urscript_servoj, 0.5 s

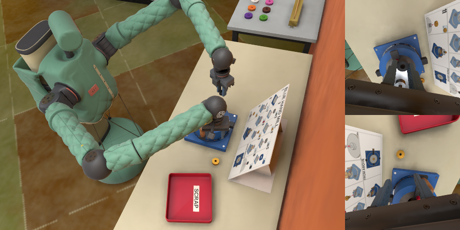R joints 106 31 -93 79 102 -98 -62, 899 -139 187, 0 0 -100, -93 -36 0, 52. L joints 122 26 -112 83 118 -87 112, 856 80 227, 0 0 -100, 87 -49 0, 24. Torso joints 445. Base. Camera 1124 -789 1288, -33 50 -80, 91 40 -12
servoj([1.8525, 0.5358, -1.6169, 1.3817, 1.7844, -1.7082, -1.0872]) # right
rq_move(135) # right
servoj([2.1296, 0.4552, -1.9509, 1.4536, 2.0680, -1.5167, 1.9522]) # left
rq_move(198) # left
set_torso([0.445])
set_base([0.000, 0.000, 0.0000])

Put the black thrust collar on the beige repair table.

servoj([1.9285, 0.4516, -1.5992, 1.4007, 1.8614, -1.7448, -0.5866]) # right
servoj([2.0579, 0.5562, -2.0220, 1.4676, 1.9896, -1.4374, 1.8522]) # left
rq_move(253) # left
